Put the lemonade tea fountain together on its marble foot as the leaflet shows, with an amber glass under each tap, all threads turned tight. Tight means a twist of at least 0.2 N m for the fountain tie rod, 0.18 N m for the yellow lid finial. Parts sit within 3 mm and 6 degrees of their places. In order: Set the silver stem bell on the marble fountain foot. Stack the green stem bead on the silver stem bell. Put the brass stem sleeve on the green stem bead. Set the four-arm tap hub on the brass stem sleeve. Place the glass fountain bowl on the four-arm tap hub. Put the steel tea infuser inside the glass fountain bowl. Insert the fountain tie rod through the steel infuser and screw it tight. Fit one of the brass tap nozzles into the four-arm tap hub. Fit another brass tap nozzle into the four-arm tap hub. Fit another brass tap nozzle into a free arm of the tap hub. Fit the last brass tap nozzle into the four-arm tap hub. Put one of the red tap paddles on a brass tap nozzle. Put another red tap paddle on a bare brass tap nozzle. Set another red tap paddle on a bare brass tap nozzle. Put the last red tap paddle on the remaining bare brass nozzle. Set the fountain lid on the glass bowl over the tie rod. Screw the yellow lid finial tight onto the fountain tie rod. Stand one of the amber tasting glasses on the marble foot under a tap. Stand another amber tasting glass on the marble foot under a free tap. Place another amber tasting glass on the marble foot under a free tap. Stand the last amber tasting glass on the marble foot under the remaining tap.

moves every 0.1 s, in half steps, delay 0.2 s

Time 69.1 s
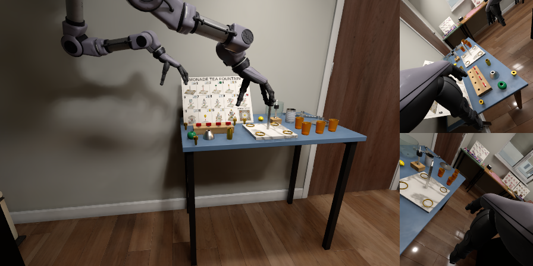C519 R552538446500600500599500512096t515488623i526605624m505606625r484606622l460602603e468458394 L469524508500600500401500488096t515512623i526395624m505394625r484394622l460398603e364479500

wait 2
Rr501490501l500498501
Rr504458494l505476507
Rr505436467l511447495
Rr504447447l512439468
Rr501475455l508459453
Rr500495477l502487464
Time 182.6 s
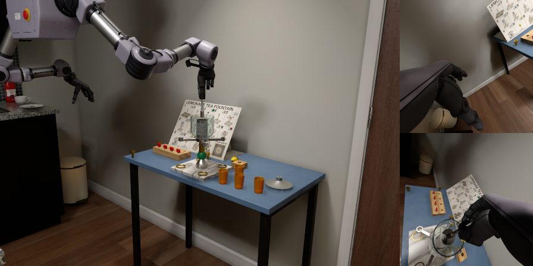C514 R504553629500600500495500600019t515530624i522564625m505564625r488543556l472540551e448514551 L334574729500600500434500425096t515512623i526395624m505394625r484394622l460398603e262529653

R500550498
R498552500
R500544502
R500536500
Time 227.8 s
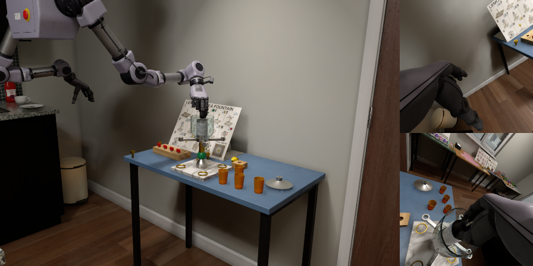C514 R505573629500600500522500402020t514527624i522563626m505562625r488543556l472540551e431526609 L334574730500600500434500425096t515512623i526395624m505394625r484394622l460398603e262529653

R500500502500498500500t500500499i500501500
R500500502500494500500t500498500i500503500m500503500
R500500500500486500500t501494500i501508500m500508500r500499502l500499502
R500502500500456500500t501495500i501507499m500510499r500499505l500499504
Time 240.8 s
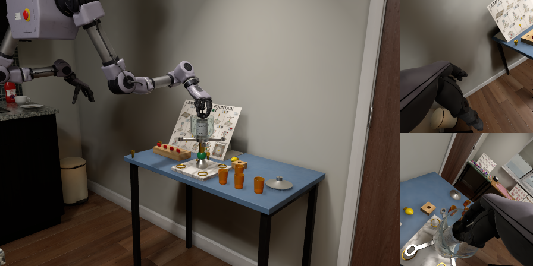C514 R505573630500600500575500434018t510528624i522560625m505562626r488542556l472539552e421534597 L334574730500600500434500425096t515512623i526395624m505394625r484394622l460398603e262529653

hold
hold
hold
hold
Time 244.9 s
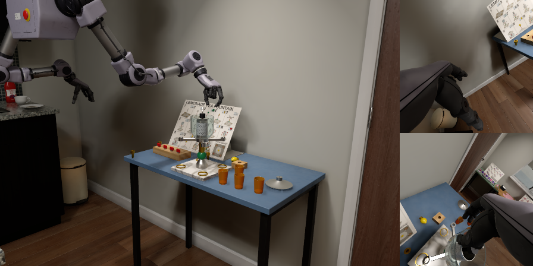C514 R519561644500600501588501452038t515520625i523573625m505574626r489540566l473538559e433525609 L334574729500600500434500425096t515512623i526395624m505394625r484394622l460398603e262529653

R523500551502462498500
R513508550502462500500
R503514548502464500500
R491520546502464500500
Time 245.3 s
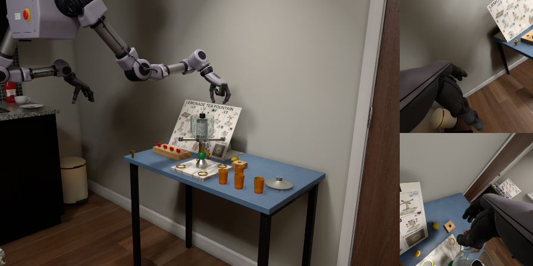C514 R525560654500600502596501474038t515520625i523573625m505574626r489540566l473538559e435522612 L334574729500600500434500425096t515512623i526395624m505394625r484394622l460398603e262529653

R479524545504464498500
R469530543504464500500
R461534541502464500500
R453536541502464500500
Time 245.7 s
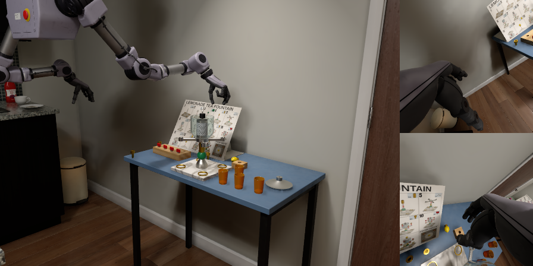C514 R524563664499600503600501500038t515520625i523573625m505574626r489540566l473538559e434522614 L334574730500600500434500425096t515512623i526395624m505394625r484394622l460398603e262529653

R447540541502462500500
R447542539502464500500
R447542541502464500500
R449540539502466500500
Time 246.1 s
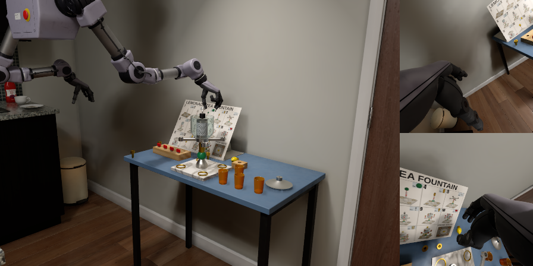C514 R515571673498600503597501526038t515520625i523573625m505574626r489540566l473538559e428525614 L334574730500600500434500425096t515512623i526395624m505394625r484394622l460398603e262529653

R455536535502468500500
R465526525502476500500
R478516517502484502500
R490508508
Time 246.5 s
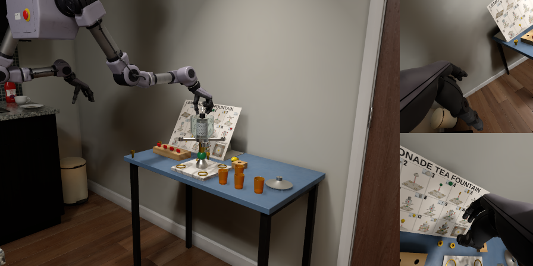C514 R504579681498600504587500549038t515520625i523573625m505574626r489540566l473538559e422528614 L334574730500600500434500425096t515512623i526395624m505394625r484394622l460398603e262529653

hold
hold
hold
R500506500e500508498 L500508500e500508500
R500520500e500520500 L500520500e500520500
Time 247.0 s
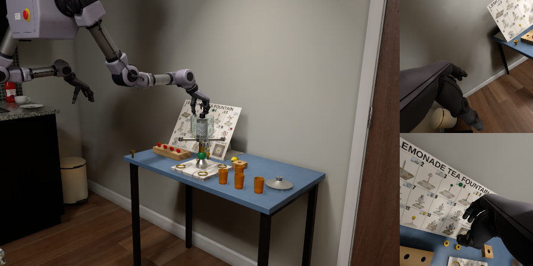C514 R501582683496600504583501555038t515520625i523573625m505574626r489540566l473538559e421528615 L334574729500600500434500425096t515512623i526395624m505394625r484394622l460398603e262529653

R500534500e500534500 L500534500e500534500
R500544500e500542500 L500544500e502542498
R500554500e500544500 L500554500e504548496
R500554500e500544500 L500554500e504546496
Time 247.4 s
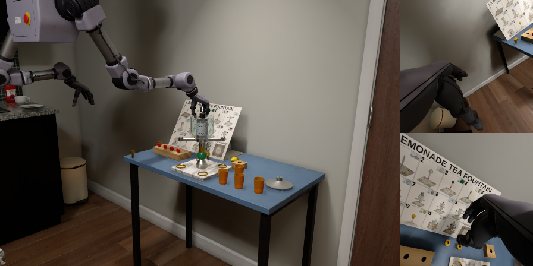C514 R501587683496600504583501555038t515520625i523573625m505574626r489540566l473538559e421532615 L334579730500600500434500425096t515512623i526395624m505394625r484394622l460398603e262533653

R500548500e500544500 L500546500e502544498
R502542500e500544498 L500542500e500542500
R500542500e500544498 L500542500e500544500
R500542500e500544498 L500542500e500544500
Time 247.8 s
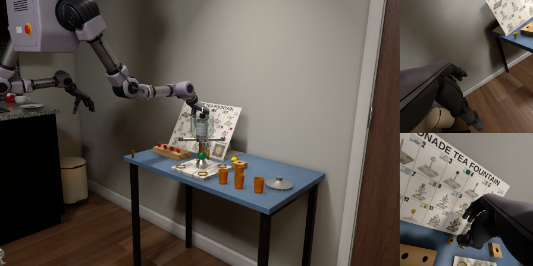C514 R501597683496600505583501555038t515520625i523573625m505574626r489540566l473538559e421541615 L334590730500600500434500425096t515512623i526395624m505394625r484394622l460398603e263542652

R500540500e498544500 L500540500e500542502
R500544500e500544500 L500542500e500544500
R500542500e500544500 L500542500e500542500
R500542500e500544500 L500542500e500542500
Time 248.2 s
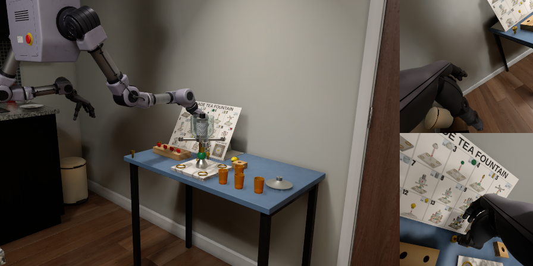C514 R501606683496600505583500555038t515520625i523573625m505574626r489540566l473538559e421550615 L334599730500600500434500425096t515512623i526395624m505394625r484394622l460398603e262552652

R500540500e500544500 L500542500e500542500
R500536500e498544498 L500536500e496540502
R500524500e498538498 L500524500e494534506
R500510500
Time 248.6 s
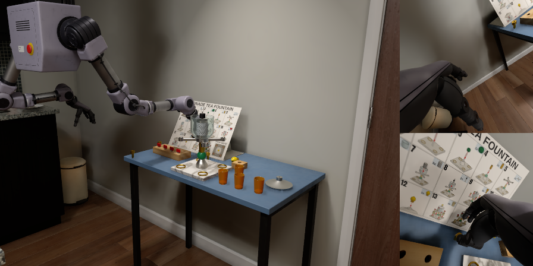C514 R501616683496600505583501555038t515520625i523573625m505574626r489540566l473538559e421561615 L334609729500600500434500425096t515512623i526395624m505394625r484394622l460398603e262563652

hold
hold
hold
L500502500
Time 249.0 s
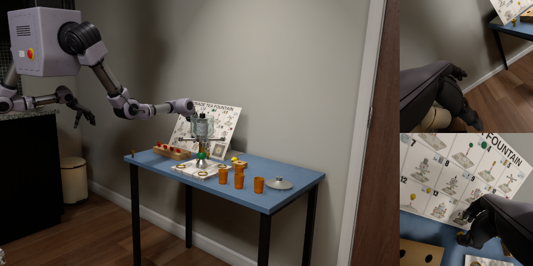C514 R501617683496600505583501555038t515520625i523573625m505574626r489540566l473538559e421564615 L334609729500600500434500425096t515512623i526395624m505394625r484394622l460398603e261565653

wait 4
R504516492
R510532484500502498500
R510546482
R508552486500502500500
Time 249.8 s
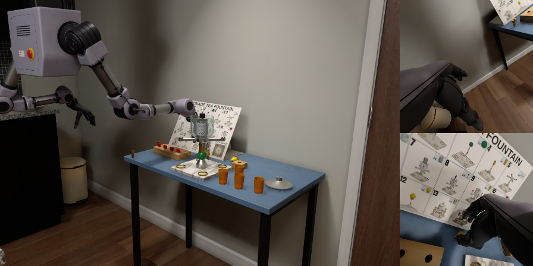C514 R501618683496600505583500555038t515520625i523573625m505574626r489540566l473538559e421564614 L334610730500600500434500425096t515512623i526395624m505394625r484394622l460398603e262565653

R506548492500502500500
R504538496
R500522498
hold
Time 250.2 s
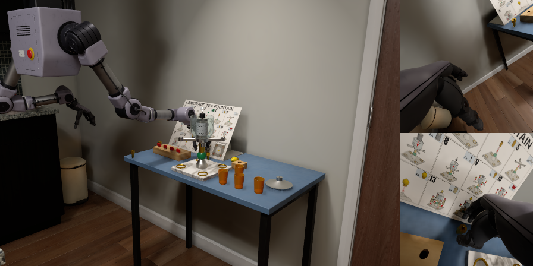C514 R503628679497600504584500554038t515520625i523573625m505574626r489540566l473538559e423563614 L334610730500600500434500425096t515512623i526395624m505394625r484394622l460398603e262565653

R500502500
hold
hold
Rt500502500i500499500m500498500
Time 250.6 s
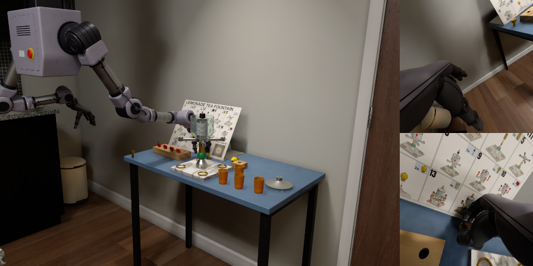C514 R503631679497600504584500554038t515520625i523573625m505574626r489540566l473538559e423563614 L334610729500600500434500425096t515512623i526395624m505394625r484394622l460398603e262565653

Rt500505500i500496500m500494500
Rt500505500
Rt500505500i500496500m500494500
Rt500505500i500496500m500494500
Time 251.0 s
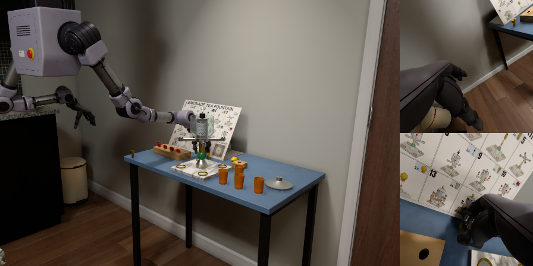C514 R503631679497600504584500554033t515523625i523571625m505570626r489540566l473538559e424563614 L334610730500600500434500425096t515512623i526395624m505394625r484394622l460398603e262565653

Rt500505500i500496500m500494500
Rt500505500i500496500m500494500
Rt500505500i500496500m500494500
Rt500505500i500496500m500494500
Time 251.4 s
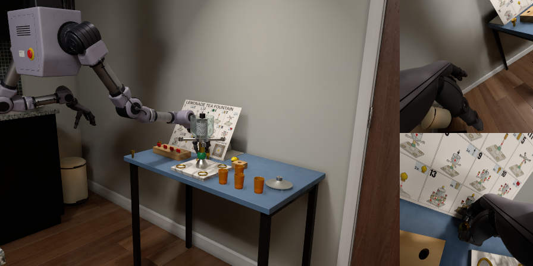C514 R503631679497600504584500554021t515529625i522566625m505563626r489540566l473538559e424563614 L334610730500600500434500425096t515512623i526395624m505394625r484394622l460398603e262565653

Rt500500499i500496500m500499499
Rt500500499i500495500
Rt500503499i500499500m500497499
Rt501510498i500499499m500494498r500500499
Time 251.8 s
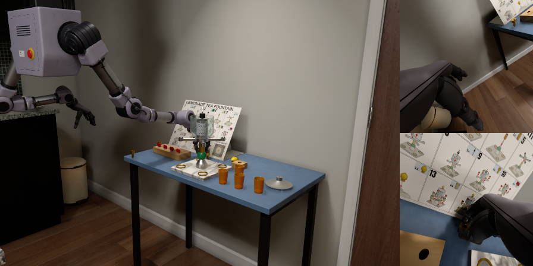C514 R503631679497600504584500554017t515530625i522562625m505560626r489540566l473538559e424563614 L334610730500600500434500425096t515512623i526395624m505394625r484394622l460398603e262565653

Rt501515497i500497499m500493498r500500497l500500497
R500496500
R500480500t501512497i500495499r500500497
R502460498i500494498m500492497r500500497l500500498
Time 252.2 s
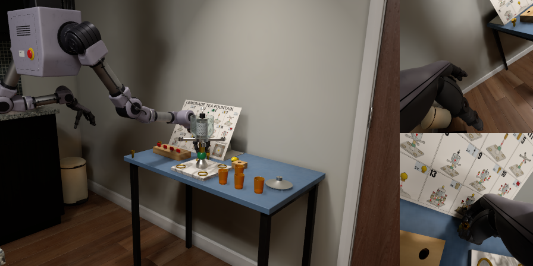C514 R503631679497600504584500554014t515532624i522562625m505560626r489540564l473538558e424563614 L334610730500600500434500425096t515512623i526395624m505394625r484394622l460398603e262565653

R512434492500494500500l500500498
R524418485500486500500t500512497r500500497l500500498
R541418475500476500500t500514496i500494498m500491496r500500497l500500498
R553428465502470500500t501515495i499493498l500501498
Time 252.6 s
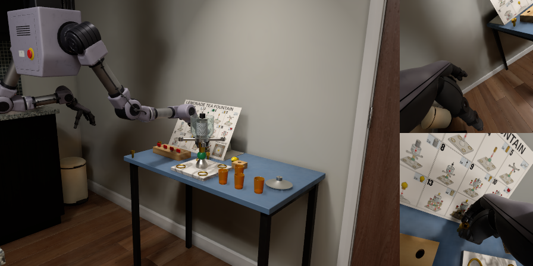C514 R505621678497600504583500556014t516532625i522562625m505560626r489540561l473538555e423564612 L334610730500600500434500425096t515512623i526395624m505394625r484394622l460398603e262565653

R561438460502466500500r500501497l500501498
R563446458500464500500l500501498
R559450456500462500500
R551452453502464500500r500501499l500501499
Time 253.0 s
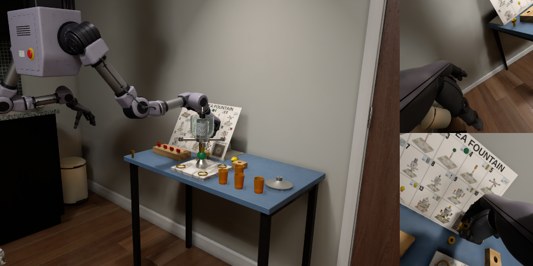C514 R516607671497600504568499573013t515532625i522562625m505560626r488541557l473539553e433562605 L334610729500600500434500425096t515512623i526395624m505394625r484394622l460398603e262565653

R541454447502464500500
R536452443502464500500
R528450437500464500500
R520452435500464500500
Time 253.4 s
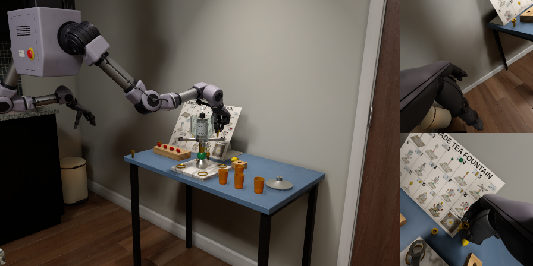C514 R526596659496600504544498590013t515532624i522562625m505560626r488542556l472539551e449553595 L334610730500600500434500425096t515512623i526395624m505394625r484394622l460398603e262565653

R510454430502462500500
R504452426502462500500
R502456426500466502500
R500464428500466502500
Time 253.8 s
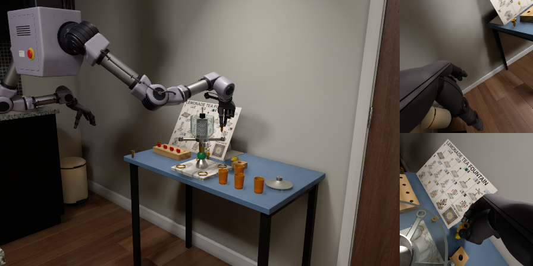C514 R529587647496600504521497598013t515532624i522562625m505560626r488542556l472539551e456548587 L334610730500600500434500425096t515512623i526395624m505394625r484394622l460398603e262565653

R500486442500472502500
R499508458500480500500
R499530478500490500500
R498538490500496502500
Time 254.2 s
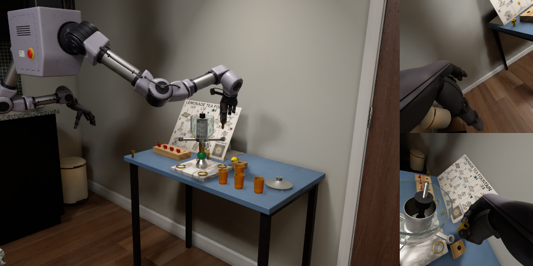C514 R529581633495600503499497600013t515532624i522562625m505560626r488542556l472539551e461542576 L334610729500600500434500425096t515512623i526395624m505394625r484394622l460398603e262565653

R500526498500498502500
R502510500
hold
R500500500
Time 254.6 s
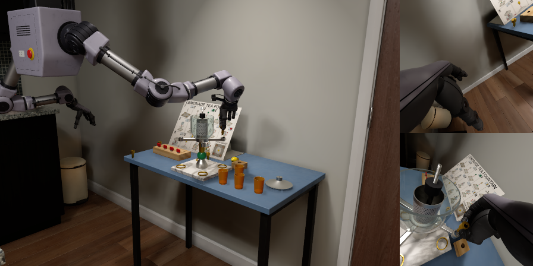C514 R529587631494600503495497600013t515532624i522562625m505560626r488542556l472539551e461542576 L334610730500600500434500425096t515512623i526395624m505394625r484394622l460398603e262565653

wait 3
R500502500
R500506498500500498500
R498510498
R498512496
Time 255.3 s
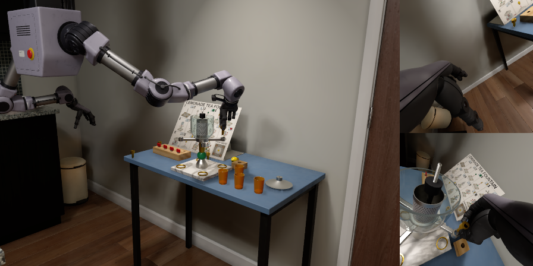C514 R529587631494600502496497600013t515532624i522562625m505560626r488542556l472539551e461542577 L334610730500600500434500425096t515512623i526395624m505394625r484394622l460398603e262565653

R500512498
R500512500
R500510500
R500512500
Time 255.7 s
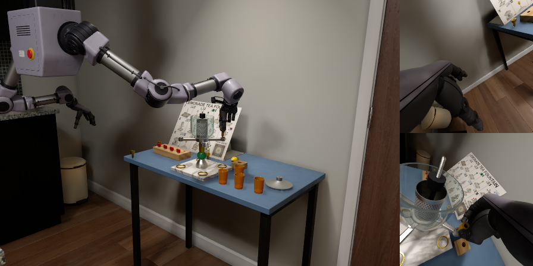C514 R529590630495600502495497600013t515532624i522562625m505560626r488542556l472539551e460543576 L334610729500600500434500425096t515512623i526395624m505394625r484394622l460398603e262565653

R502512500
R500512500
R500512500
R500512498
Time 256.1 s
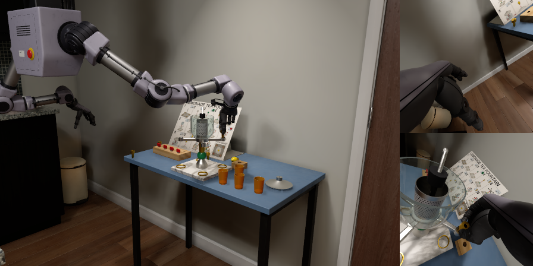C514 R529592631495600503495497600013t515532624i522562625m505560626r488542556l472539551e460543577 L334610730500600500434500425096t515512623i526395624m505394625r484394622l460398603e262565653

R500512500t500514495r500501500l500501499
R498512500
R498512500
R500512498
